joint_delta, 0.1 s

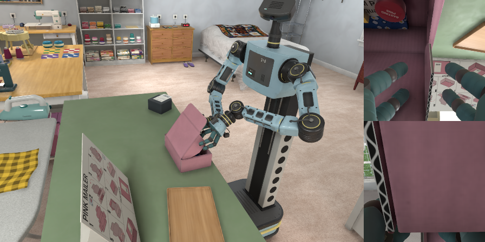R joints 22 16 -72 88 -71 -69 12, 530 -24 974, 100 -3 5, 3 100 2, 0, tips 19 -8 129, 19 4 129, -19 6 130, -19 -7 130. L joints 42 56 -68 125 8 -68 -15, 528 183 1006, 80 -1 -60, 1 100 -1, 42, tips 19 31 131, 19 -27 131, -19 -27 131, -19 31 130. Torso joints 798. Base. Camera 1010 1032 1655, -36 -79 -49, -92 39 4

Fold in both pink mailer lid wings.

R500498499496499499497500t500523486i500467473m500469476r500537470 L500501500500500501500501t500498500i500497500m500498500r500499501 B500500500
